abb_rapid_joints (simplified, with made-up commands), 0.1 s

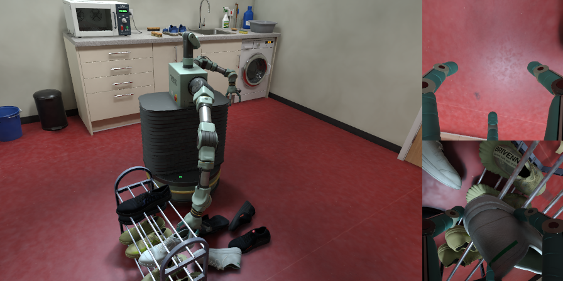R joints -39 67 -57 49 -43 21 -84, -197 -694 246, -35 -9 -93, -91 -21 37, 78, tips 0 -56 146, 40 22 146, -36 20 146. L joints 89 52 -110 76 -105 75 -127, 559 396 501, 8 -6 -99, -63 -78 -1, 118, tips 0 67 147, 58 -34 147, -58 -33 147. Torso joints 19. Base. Camera -483 -1585 1336, 35 80 -48, 93 -37 6
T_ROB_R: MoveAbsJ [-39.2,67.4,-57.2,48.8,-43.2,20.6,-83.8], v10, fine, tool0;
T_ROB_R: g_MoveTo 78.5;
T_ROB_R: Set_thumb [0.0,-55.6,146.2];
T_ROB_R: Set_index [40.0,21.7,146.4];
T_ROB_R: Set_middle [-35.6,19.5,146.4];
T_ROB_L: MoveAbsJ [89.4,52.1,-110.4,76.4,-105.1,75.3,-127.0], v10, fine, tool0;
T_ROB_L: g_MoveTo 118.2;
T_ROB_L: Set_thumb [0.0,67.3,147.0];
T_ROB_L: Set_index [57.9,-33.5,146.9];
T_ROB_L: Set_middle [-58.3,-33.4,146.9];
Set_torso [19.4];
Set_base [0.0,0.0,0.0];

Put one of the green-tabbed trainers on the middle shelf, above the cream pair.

T_ROB_R: MoveAbsJ [-39.5,67.5,-57.1,48.9,-43.0,20.5,-83.8], v20, fine, tool0;
T_ROB_R: g_MoveTo 80.7;
T_ROB_R: Set_thumb [0.0,-57.6,146.2];
T_ROB_R: Set_index [42.0,22.7,146.4];
T_ROB_R: Set_middle [-36.6,20.5,146.4];
T_ROB_L: g_MoveTo 118.7;
T_ROB_L: Set_thumb [0.0,67.8,147.1];
T_ROB_L: Set_index [57.7,-33.3,146.7];
T_ROB_L: Set_middle [-58.2,-33.2,147.0];
Set_base [-0.1,0.0,0.0];
